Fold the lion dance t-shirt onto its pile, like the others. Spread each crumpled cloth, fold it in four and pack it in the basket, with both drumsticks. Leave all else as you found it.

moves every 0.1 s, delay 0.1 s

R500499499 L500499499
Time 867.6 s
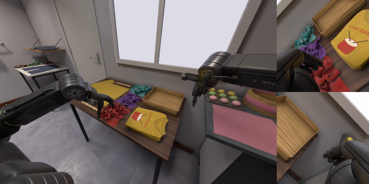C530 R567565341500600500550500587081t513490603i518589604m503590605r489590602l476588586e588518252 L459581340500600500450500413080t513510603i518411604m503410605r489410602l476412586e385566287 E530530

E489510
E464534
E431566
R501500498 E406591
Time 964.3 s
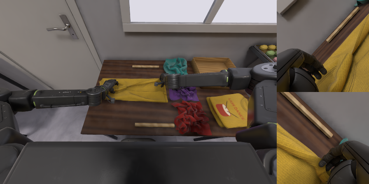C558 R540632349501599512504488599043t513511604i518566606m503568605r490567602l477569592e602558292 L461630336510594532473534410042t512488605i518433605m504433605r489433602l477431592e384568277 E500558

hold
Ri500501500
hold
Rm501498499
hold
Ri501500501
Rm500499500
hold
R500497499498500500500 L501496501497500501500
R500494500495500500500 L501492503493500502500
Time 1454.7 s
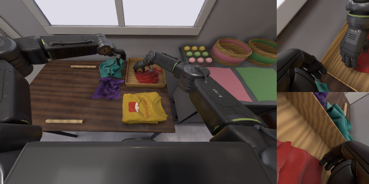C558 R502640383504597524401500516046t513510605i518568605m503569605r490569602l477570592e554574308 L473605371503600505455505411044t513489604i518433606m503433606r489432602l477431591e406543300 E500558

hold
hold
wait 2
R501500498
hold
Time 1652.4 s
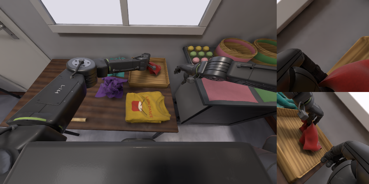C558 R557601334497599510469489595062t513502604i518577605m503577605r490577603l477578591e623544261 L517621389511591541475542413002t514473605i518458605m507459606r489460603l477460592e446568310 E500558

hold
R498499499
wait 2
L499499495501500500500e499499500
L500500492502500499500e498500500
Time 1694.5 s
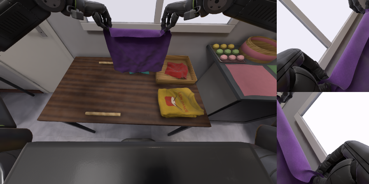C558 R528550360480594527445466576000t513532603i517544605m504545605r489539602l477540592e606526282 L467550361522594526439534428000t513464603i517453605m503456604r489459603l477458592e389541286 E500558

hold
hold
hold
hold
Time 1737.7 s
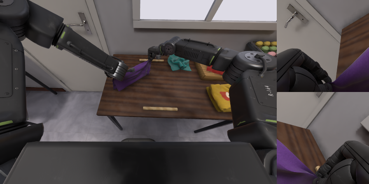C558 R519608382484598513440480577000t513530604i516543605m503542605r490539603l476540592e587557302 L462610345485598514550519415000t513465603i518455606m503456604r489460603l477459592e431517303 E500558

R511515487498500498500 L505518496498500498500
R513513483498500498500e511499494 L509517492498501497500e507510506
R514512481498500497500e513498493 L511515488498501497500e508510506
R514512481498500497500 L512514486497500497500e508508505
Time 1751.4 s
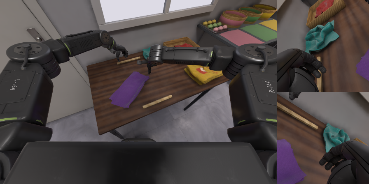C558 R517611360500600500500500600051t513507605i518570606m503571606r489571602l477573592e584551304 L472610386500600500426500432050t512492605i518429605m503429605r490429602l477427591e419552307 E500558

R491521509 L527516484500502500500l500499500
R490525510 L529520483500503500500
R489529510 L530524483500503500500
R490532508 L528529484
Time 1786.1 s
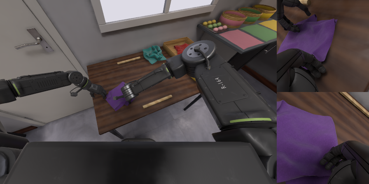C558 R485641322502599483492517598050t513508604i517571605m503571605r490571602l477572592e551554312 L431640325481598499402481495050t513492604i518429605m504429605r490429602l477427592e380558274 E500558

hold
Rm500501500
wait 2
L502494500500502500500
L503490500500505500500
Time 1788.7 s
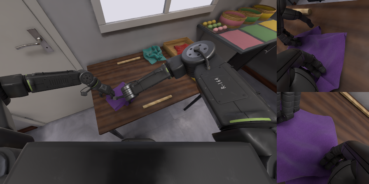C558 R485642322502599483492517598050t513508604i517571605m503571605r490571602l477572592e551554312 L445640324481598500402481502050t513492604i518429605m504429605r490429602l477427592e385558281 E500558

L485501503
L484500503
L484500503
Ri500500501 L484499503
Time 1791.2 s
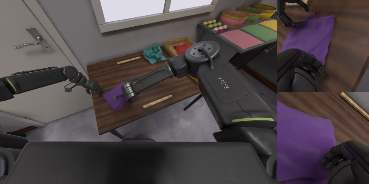C558 R485638321503598483488517598051t513508604i518571605m503572606r490571602l477572592e554554311 L425637329481598500402481500050t513492604i518429605m504429605r490429602l477427592e380556273 E500558

R501496495500489500500e509504499 L515491497500492500500
R502497494501487500500e513508499 L518493496500491500500e500499500
R503497492501486500500e514508499 L522494495500490499500e500498500
R504498490501484501500 L525495494500489499500e501501502
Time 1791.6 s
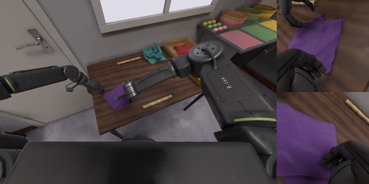C558 R485637320504598483476517596050t513508604i518570606m503571606r490571602l477572592e556555311 L429635329481598499402481493050t513492604i518429605m504429605r490429602l477427592e380555273 E500558

R504498488501484501500e514507498 L527494494501487499500
R504498487501483501500e517510497 L529495493501486499500
R504498486501483501500 L531496493501486499500
R504499485501483501500 L531497493500486499500
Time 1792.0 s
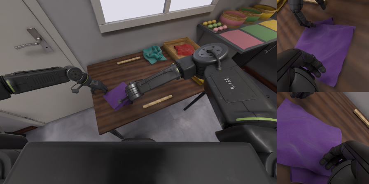C558 R486636317506599485461516591050t513508604i518570606m503571606r490571602l477572592e561556311 L437633327482598497404482480050t513492604i518429605m504429605r490429602l477427592e380554274 E500558

R505499486502484501500 L531498494500486499500
R505499486502484501500 L529499494500487499500
R505499487501486501500 L528501495501487500500
R504499487501487501500 L527503495501488500500
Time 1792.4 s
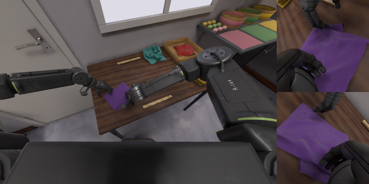C558 R487637313508599488445514583050t513508604i518570606m503571606r490571602l477572592e565558310 L446633325484598494407483466050t513492604i518429605m504429605r490429602l477427592e381554276 E500558

R503499489500490501500 L526504496500488500500
R503499491500492501500 L525505497500488500500
R502499493500494501500 L523506497500489500500
R502500495 L522507497501490500500
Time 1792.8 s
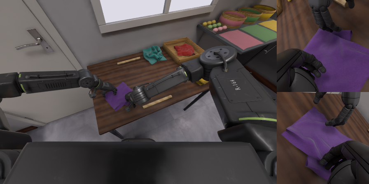C558 R488636311508599490436513576050t513508604i518570606m503571606r490571602l477572592e567557310 L453634324484598493412482456050t513492604i518429605m504429605r490429602l477427592e384555280 E500558

R501503497500497500500 L520507497501490500500
R501507498 L519507497501491499500
R500512500 L517506498500492499500
R500515501e496510500 L514506498500494499500
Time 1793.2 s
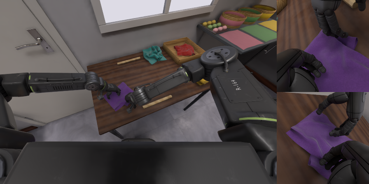C558 R488637309508599490433513573050t513508604i518570606m503571606r490571602l477572592e567557310 L459636323485598491417482447050t513492604i518429605m504429605r490429602l477427592e387557284 E500558

R500512501e497508500 L510504499500496500500
R500508500e498505500
Re499502500
hold
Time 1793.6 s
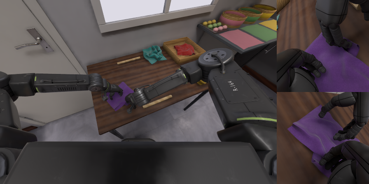C558 R488640310509599490433513573050t513508604i518570606m503571606r490571602l477572592e567559310 L463637323486599490421483441050t513492604i518429605m504429605r490429602l477427592e389559286 E500558

hold
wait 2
R501500499i500501499
R501501499
R501502499
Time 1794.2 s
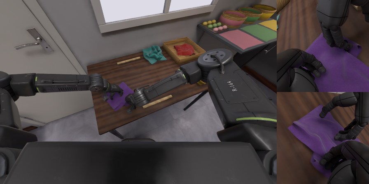C558 R488641310508599490433513573050t513508604i518570605m503571606r490571602l477572592e566560310 L463637323486599490421483441050t513492604i518429605m504429605r490429602l477427592e389559286 E500558

R501503499
R501503499i500499501
R501503499
R501503499
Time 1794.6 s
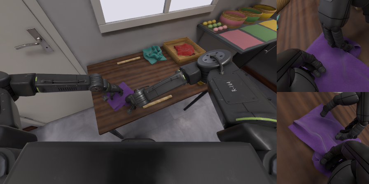C558 R488642310508599490433513573051t513508604i518572605m503570605r490571602l477572592e566560310 L463637323486599490421483441050t513492604i518429605m504429605r490429602l477427592e389559286 E500558

hold
R501503499500500500500
hold
Rm501501500
Ri500499500
hold
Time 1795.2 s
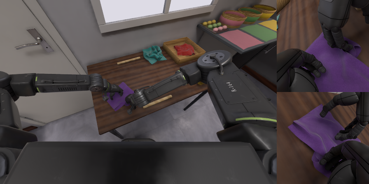C558 R488642310508599491432512573050t513508604i518571605m504570605r490571602l477572592e567561310 L463637323486599490421483441050t513492604i518429605m504429605r490429602l477427592e389559286 E500558

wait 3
Rm500502500
hold
L501502499
L500506499500499500500
L501509499
L501509499
L502508501
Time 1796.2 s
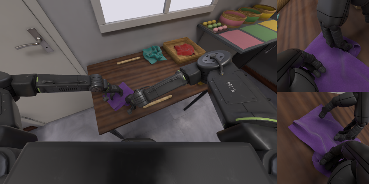C558 R488642310508599491432512573051t513508604i518571605m504571605r490571602l477572592e567561310 L463638323486599490421483441050t513492604i518429605m504429605r490429602l477427592e389560286 E500558

L504505503
L506502505
L507500506
Ri500498500 L508500507e509498510
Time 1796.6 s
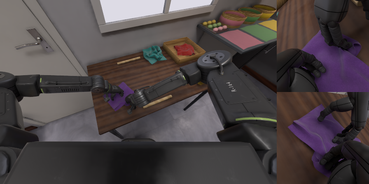C558 R488642310508599491432512573051t513508604i518571605m504571605r490571602l477572592e567561310 L464641324486599490421483441050t513492604i518429605m504429605r490429602l477427592e390561287 E500558

Rm499501501 L508500507
L509500508
L509499507
L509499507
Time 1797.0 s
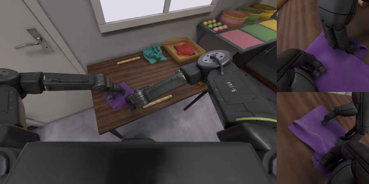C558 R488642310508599491432512573050t513508604i518571605m503570605r490571602l477572592e567561310 L466641326486599490421483441050t513492604i518429605m504429605r490429602l477427592e393560290 E500558

L509499507
Ri500499500 L508499507
L508500508
L508499507
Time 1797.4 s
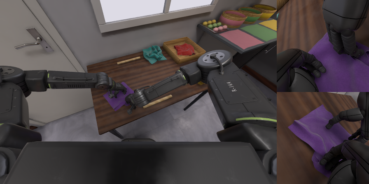C558 R488642310508599491432512573050t513508604i518570605m503570605r490571602l477572592e567561310 L469640329486599490421483441050t513492604i518429605m504429605r490429602l477427592e395560292 E500558

L509499507
L508499507
L508500507
Rm500502501 L506500505
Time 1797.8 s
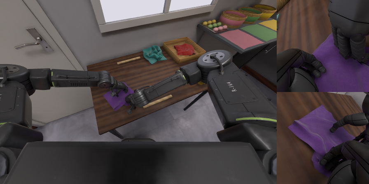C558 R488642310508599491432512573050t513508604i517571605m503570605r490571602l477572592e567561310 L471640331486599490421483441050t513492604i518429605m504429605r490429602l477427592e397560294 E500558

L504500503
hold
hold
Ri500499501
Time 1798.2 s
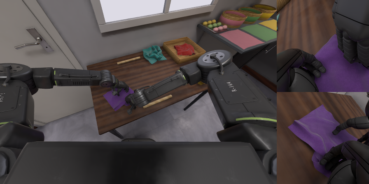C558 R488641310508599491432512573050t513508604i517571605m503570605r490571602l477572592e567561310 L472640333486599490421483440050t513492604i518429605m504429605r490429602l477427592e399561295 E500558

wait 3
Rm500502500
R502502499 L500501499
Ri500499499
L500502499
hold
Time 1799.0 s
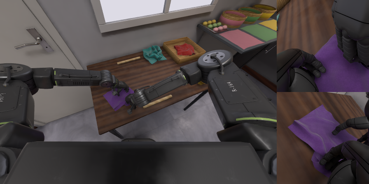C558 R488641310508599491432512573051t513508604i518571605m503571605r490571602l477572592e567561310 L472641333486599490421483441050t513492604i518429605m504429605r490429602l477427592e399561295 E500558

L502502501
R501502499 L504501502
L505501504i500500501
L506501505
R501503499 L506502505m499499501
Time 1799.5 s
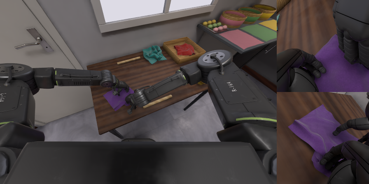C558 R488642310508599491432512573051t513508604i518571605m503571605r490571602l477572592e567561310 L473641333487599490421483440049t513492604i518430605m504430605r490429602l477427592e399561296 E500558

Ri500498501m500501501 L506502505i500497500
R501502499 L506502505i500495500
L506502506m500497500
L507502506i500494500
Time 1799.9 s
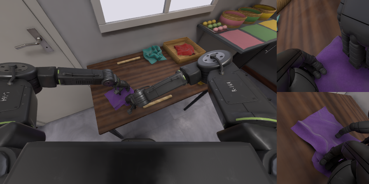C558 R488642310508599491432512573051t513508604i517571605m503571605r490571602l477572592e567561310 L474641335487599490421483441047t513492604i518433605m503431605r490429602l477427592e401561297 E500558

L506502506i500493500m500496501
Ri501499500m500501500 L505502504
Li500492500m500496501
hold
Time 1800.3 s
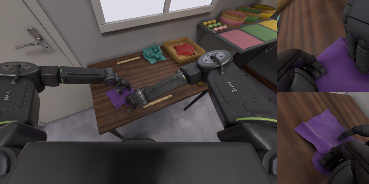C558 R488641310508599491432512573050t513508604i517570606m503571605r490571602l477572592e567561310 L476641337487599490421483441048t513492604i518432605m503431605r490429602l477427592e403562298 E500558

L501502501i500492500
hold
Lm500496501
Ri500499499 Li500493500m500496501
hold
L501502500
Rm500500501 L503501501
R501503499 L505501503m500496500
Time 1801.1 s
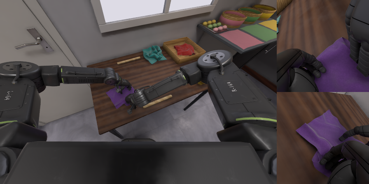C558 R488642310508599491433512573051t513508604i518571605m503571605r490571602l477572592e567561310 L477641337487599490421484441050t513492604i518429606m503429605r490429602l477427592e403562299 E500558

Ri500499501 L507501504
L508501504
R501502498 L508502504
L508502504i500496499
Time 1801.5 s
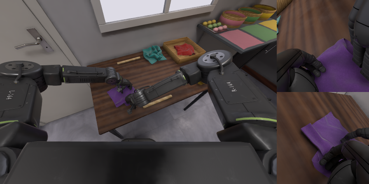C558 R488642310508599491432512573050t513508604i518570605m503570605r490571602l477572592e567561310 L478641338487599490421483441052t513492604i518427606m504427605r490429602l477427592e405562299 E500558

L508502504i500497499m499499500
L508502504
L508501504i500498500m500499501
L507501504m500499501
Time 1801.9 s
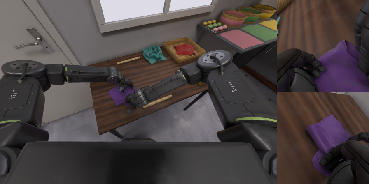C558 R488641310508599491433512573050t513508604i518570605m503571605r490571602l477572592e567561310 L481641339487599490421483441051t513492604i517428605m503428605r490429602l477427592e407562301 E500558

Ri501500500
Li500498500
hold
L501502500
